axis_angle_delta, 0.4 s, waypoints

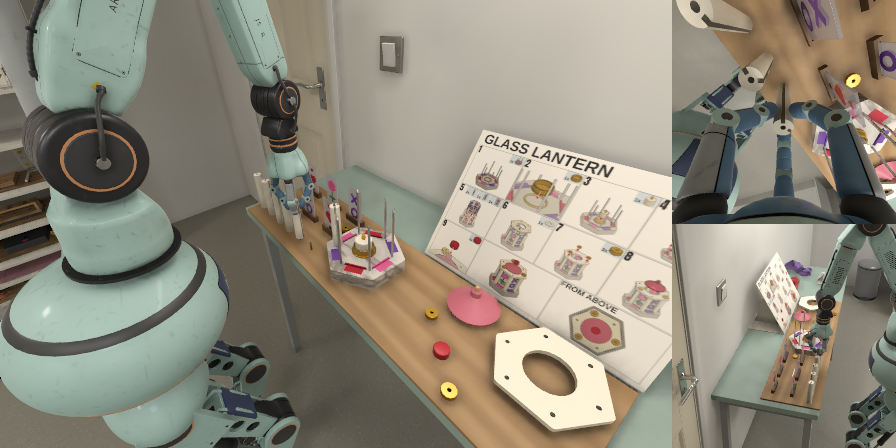R 297 70 113, 0 0 -100, 49 -87 0, 16, tips 0 -17 145, 13 7 145, -14 8 145. Base. Camera 28 -536 513, 44 69 -58, 81 -58 -7

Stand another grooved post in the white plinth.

position: 0.1 -2.1 8.2; gripper: 0.1; thumb: 0.0 1.3 -0.6; index: -1.5 -0.8 -0.9; middle: 1.6 -0.9 -1.0
